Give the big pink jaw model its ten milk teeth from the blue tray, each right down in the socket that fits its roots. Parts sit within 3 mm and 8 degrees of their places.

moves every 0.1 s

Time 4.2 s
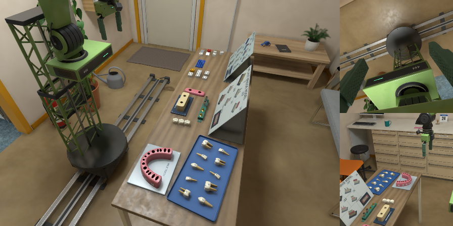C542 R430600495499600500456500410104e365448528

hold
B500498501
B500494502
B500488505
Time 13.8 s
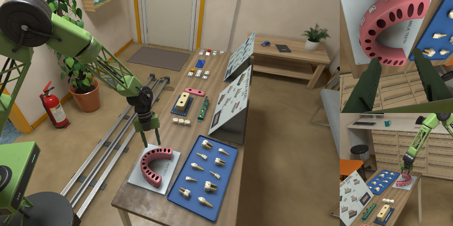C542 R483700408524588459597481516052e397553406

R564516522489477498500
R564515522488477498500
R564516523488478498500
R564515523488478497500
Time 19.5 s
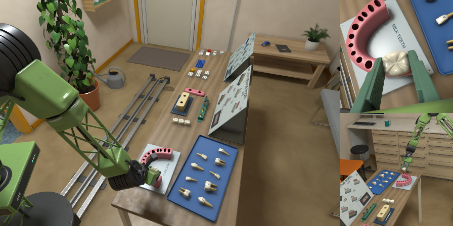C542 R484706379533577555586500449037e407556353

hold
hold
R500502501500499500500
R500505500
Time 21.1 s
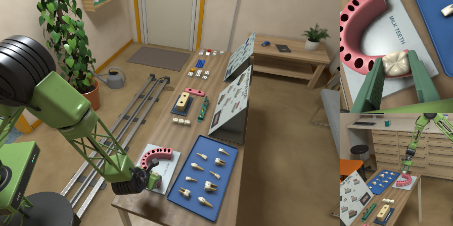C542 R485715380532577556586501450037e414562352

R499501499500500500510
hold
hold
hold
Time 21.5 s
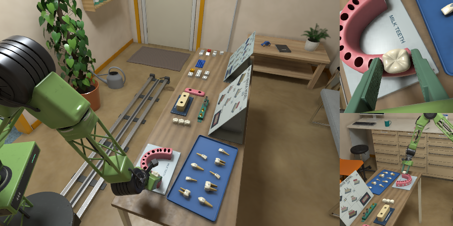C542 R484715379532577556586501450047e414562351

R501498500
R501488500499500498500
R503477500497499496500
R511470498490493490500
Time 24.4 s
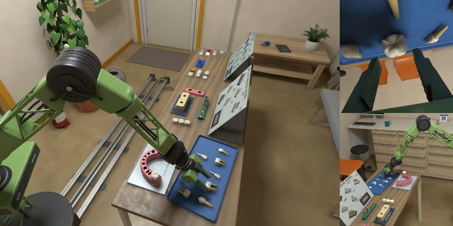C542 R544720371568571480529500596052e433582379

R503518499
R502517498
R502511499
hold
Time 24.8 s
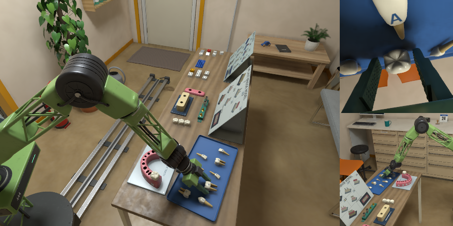C542 R545727371568571480529500596052e437587379

R500501500
R500501500500500500460
R500501500500500500460
R500499500500500500460
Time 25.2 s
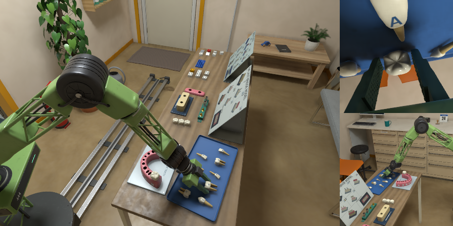C542 R546727371568571480529500596041e437587379

R500500500500500500460
hold
hold
hold
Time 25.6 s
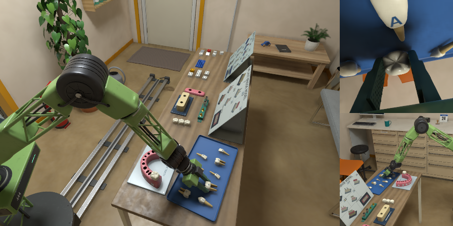C542 R546727371568571480529500596037e437587379

hold
R499489502501501499500
R496479505504502499500
R486474514515507502500
R476478523526512506500
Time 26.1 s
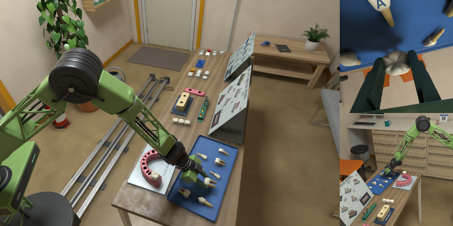C542 R543721374567573484533491594037e433581379

R468479530533516510500
R465481533535517513500
R471485529530515512500
R478490521522511510500
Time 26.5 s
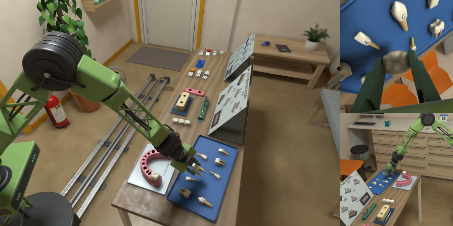C542 R531713385555583504554461574037e423570377

R483495515516508508500
R485494514514507507500
R484493516516508509500
R475491524523513514500
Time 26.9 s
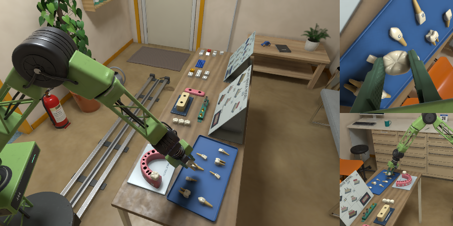C542 R523710393545587520570452553037e419566376

R467487532530517520500
R462485536532518524500
R462487535532518527500
R464490535530517528500
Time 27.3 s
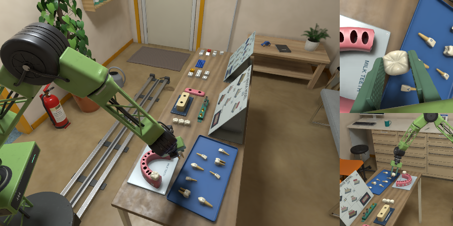C542 R508704407526584548593465512037e416563373

R467495532527515528500
R474503525521510524500
R482509516515506518500
R491508508508503510500
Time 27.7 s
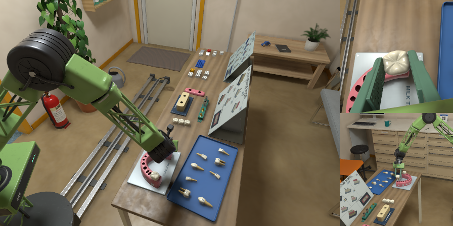C542 R497704417509572569599498489037e420567372

hold
hold
hold
R500503499
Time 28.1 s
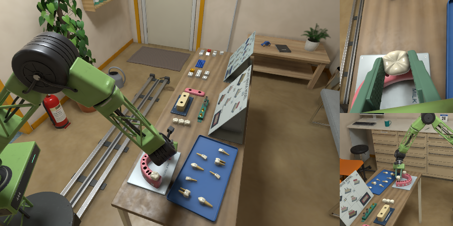C542 R496705418507570571599501488037e422568372

R499506498500499501500
R500509499
R500510500
R500511500
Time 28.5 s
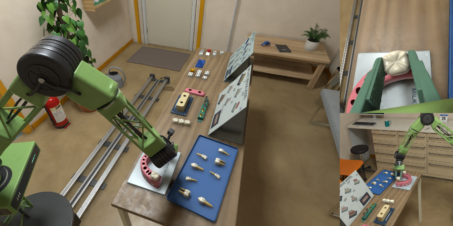C542 R496709418506570571599502489037e424570371

R500511499
R500511500
R500510500
R500508500
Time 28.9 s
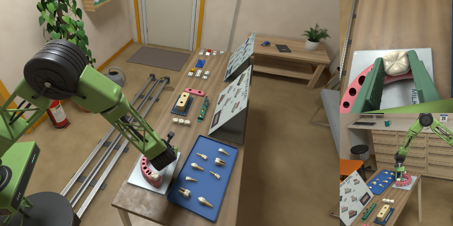C542 R496714418506570571599502489037e426573371

R500505500
R500503499
hold
hold
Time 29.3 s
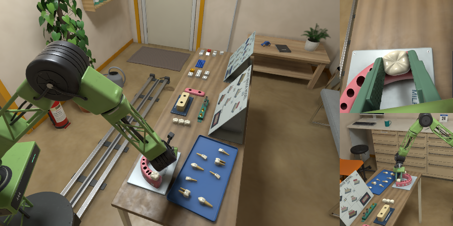C542 R496714418506570571599502489037e427574371

R500501499499500500510
hold
hold
hold
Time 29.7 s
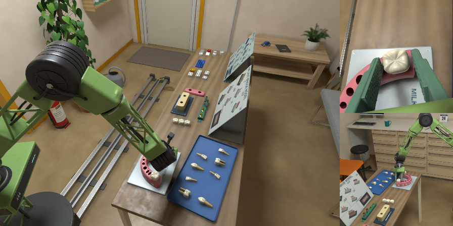C542 R496715417506571570599502489047e427574371

R500498500
R500489500500500498500
R502479498499500495500
R510475487493498487500
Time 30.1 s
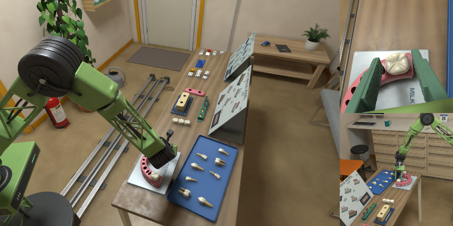C542 R496710417508571570599499489047e424571371

R519479474485495479500
R526489462478491473500
R530500455472488472500
R531507451468487474500
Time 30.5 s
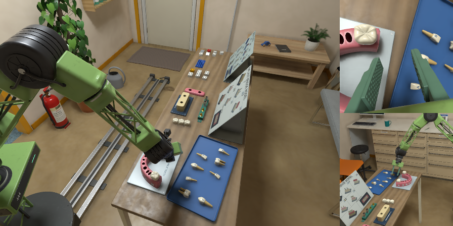C542 R508706400531583546591459512047e416563370

R530509453468487477486
R524508461473490483500
R518508471479493489500
R514505478482494492500
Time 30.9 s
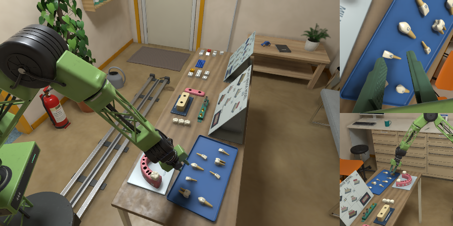C542 R517708386545586524577449538033e416563370

R515506479483494493500
R516506476481493492500
R521510465473490492500
R524513458467488493500
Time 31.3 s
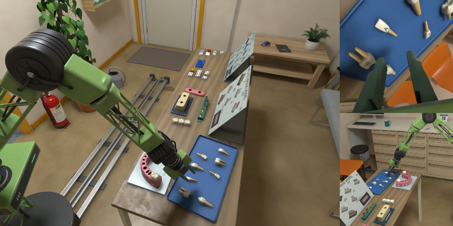C542 R526712373554584500564460565033e419566371

R522513462469489496500
R516511469475492498500
R513510473478493499500
R514512474479494500500
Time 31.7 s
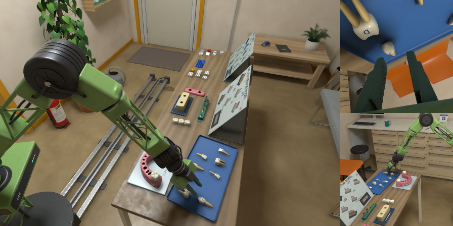C542 R533717359558579477553485583033e426573372

R514515476479494501500
R509513483485496501500
R504507492
R501500498498500500500
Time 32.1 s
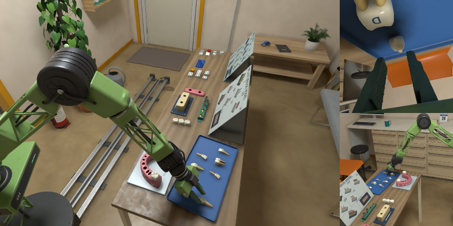C542 R536720353558574467549500587033e431579372

R501501500
R500501501
hold
hold
R501503502
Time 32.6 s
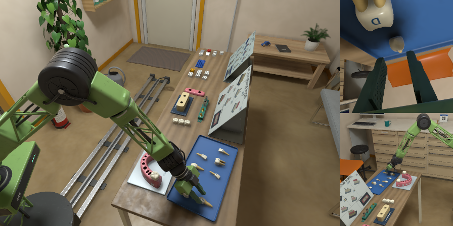C542 R536720354558574467549501587033e432579373

R502506503
R503507503
R502506501
R502508500
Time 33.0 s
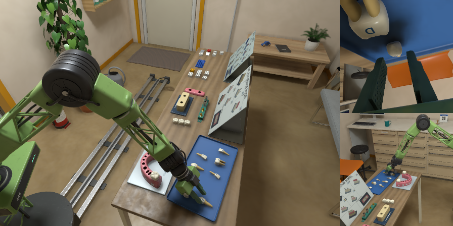C542 R537723354558574467549501587033e433581373

R502510499
R502511499
R502510499
R501507499
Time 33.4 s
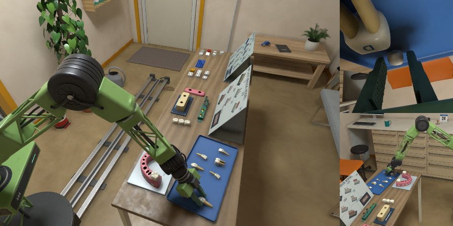C542 R538727354558574467549501587033e436584373

R501503500501501499500
hold
R500501500500500500500
hold
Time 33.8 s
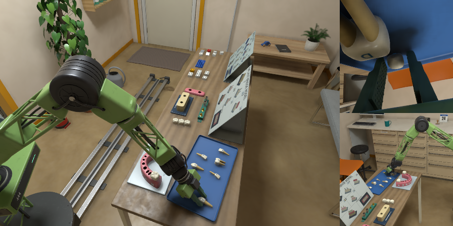C542 R538728354558574467550500587033e436585373

R500500500500500500467
R500500500
hold
hold
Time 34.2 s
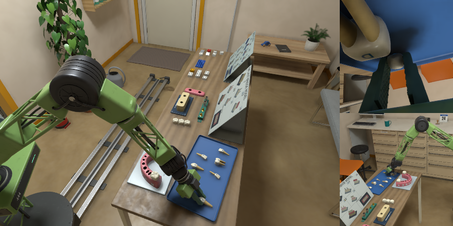C542 R538728354558574467550500587022e436585373

hold
hold
hold
hold
R499489500501500499500
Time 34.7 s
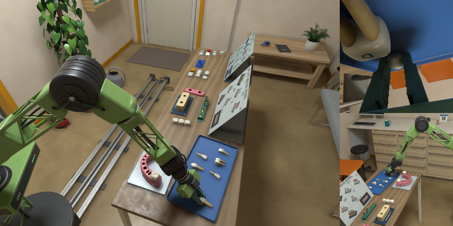C542 R538728354558574467550500587021e436585373

R497478502503502498500
R486469508511509497500
R474469515521516498500
R462467520530522498500
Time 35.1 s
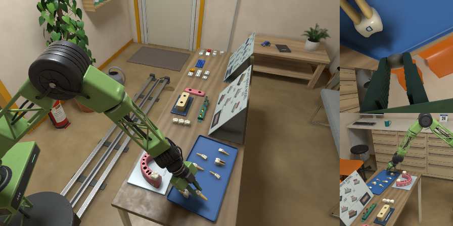C542 R530715358556578474563480575021e428575373

R457470524535526498500
R456475525536527499500
R456478525536527500500
R455480525537529500500
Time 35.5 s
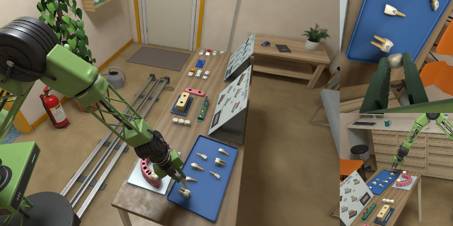C542 R512704369552586495583451526021e411559371

R453481526539531501500
R452484527539531501500
R453487527537531502500
R454490526536531503500
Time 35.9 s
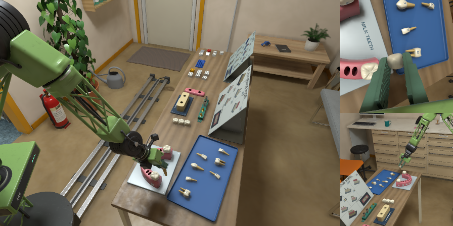C542 R492697380553583518580457459021e397548369

R455494525536530504500
R457502523534530506500
R461511521530528507500
R472520515520519507500
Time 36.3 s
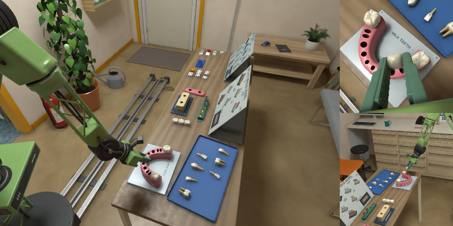C542 R475698389557576531556491417021e391544369

R484525508511510506500
R494518503505504504500
hold
R499500500
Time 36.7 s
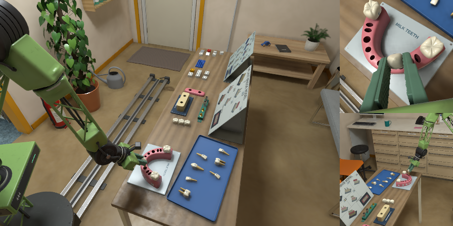C542 R472704390556576532551499414021e396547369

hold
hold
R500502500
R500506500
R500510500
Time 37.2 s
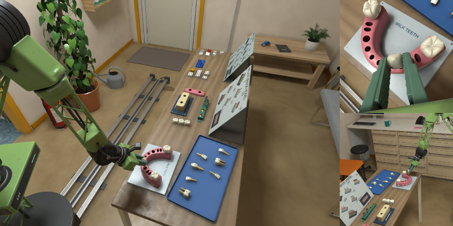C542 R472705390556576532551499414021e397548369

R500513500
R500514500
R500515500
R500514500
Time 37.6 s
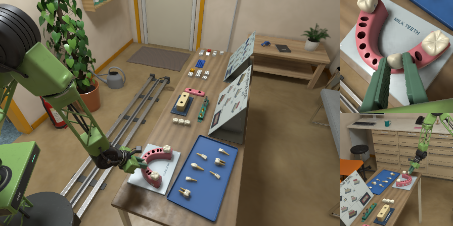C542 R472711390556576532551499414021e403552369

R500514500
R500510500
R500506500
hold
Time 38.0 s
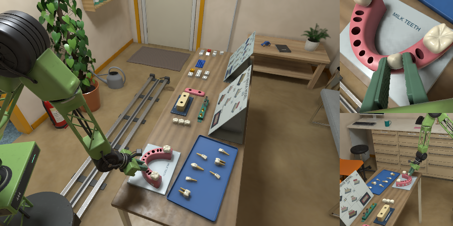C542 R472715390556576532551499414021e407555369

hold
hold
R500500500500500500510
hold
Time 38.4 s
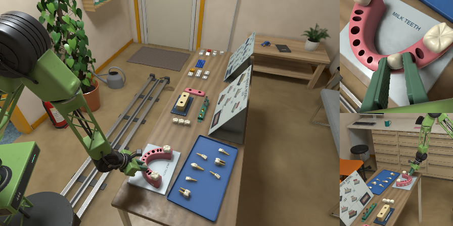C542 R473715390556576532551499414024e407555369

hold
hold
R500498500
R500489500500500499500
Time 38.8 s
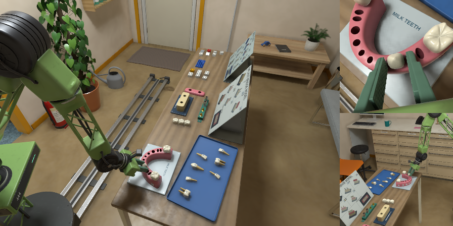C542 R472715390556576532551499414031e407555369

R502479501499499497500
R511475503493491495500
R521479505485481494500
R529490506477473495500
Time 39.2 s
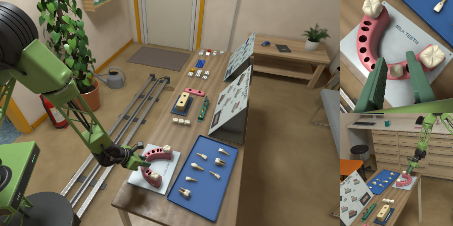C542 R477706391556576532562487423031e400550370

R534501507472468496500
R538509506469466496500
R538511505468466496500
R537511505468467496500
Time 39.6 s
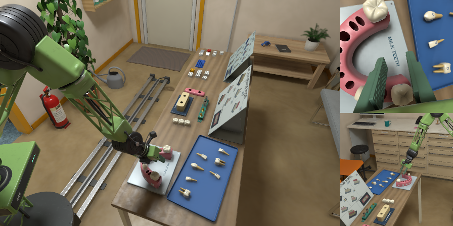C542 R490708394548584524585461465031e405554376

R538512505467468497500
R539512504466469496500
R540512504465469496500
R541512503465469497500
